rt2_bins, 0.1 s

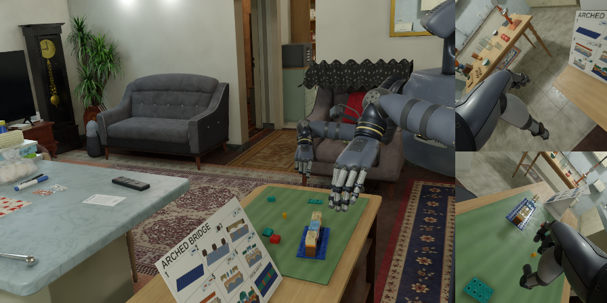R 224 -547 153, 6 8 -99, 52 85 10, 32, tips 16 14 108, 15 79 109, 6 44 74, -10 40 66, -21 39 60. L 532 161 395, 0 0 -100, -91 -42 0, 96, tips 15 12 123, 21 -106 124, 4 -106 125, -13 -107 122, -28 -104 102. Base. Camera 1082 935 792, -31 -90 -29, -94 35 -6

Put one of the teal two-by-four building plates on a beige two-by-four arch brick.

0 118 120 131 125 131 120 168 128 128 128 128 128 128 128 128 128 128 128 128 128 128 128 128 128 128 128 128 128 0 128 128 128 128 128 128 128 128 128 128 128 128 128 128 128 128 128 128
